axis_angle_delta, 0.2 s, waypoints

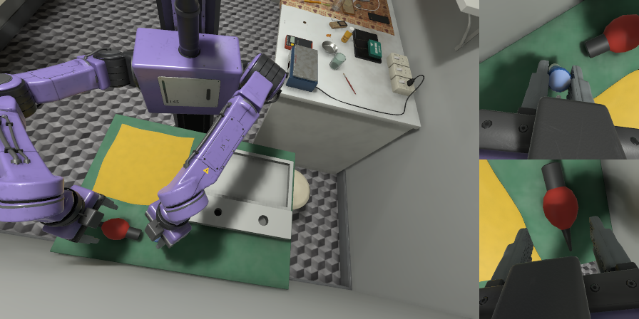R 560 -208 107, 6 11 -99, 92 -38 1, 72. L 603 -76 94, 25 -35 -90, -80 -60 1, 26. Base. Camera 652 26 698, -39 18 -90, 8 98 16

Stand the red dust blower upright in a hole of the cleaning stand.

right position: 0.8 0.7 -0.5; rotation: -0.46 0.36 0.81 4.3
left position: 0.0 0.0 0.0; rotation: 0.67 -0.72 -0.19 0.1; gripper: 2.5
base: 0.0 0.0 0.0
